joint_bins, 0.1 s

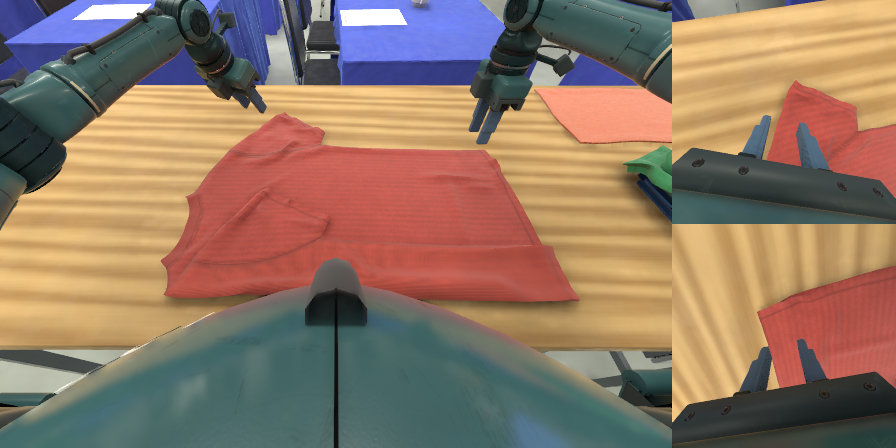R joints 94 34 -97 55 96 -92 110, 590 -299 872, -7 -1 -100, -100 -1 7, 37. L joints 81 27 -73 56 77 -69 0, 688 191 876, 39 -22 -89, -46 -89 1, 37. Torso joints 297. Base. Head 0 54. Camera 103 0 1215, 59 0 -81, 0 -100 0

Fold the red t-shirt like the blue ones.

128 128 128 127 128 128 128 86 128 128 128 127 128 128 128 86 128 129 121 128 128 128
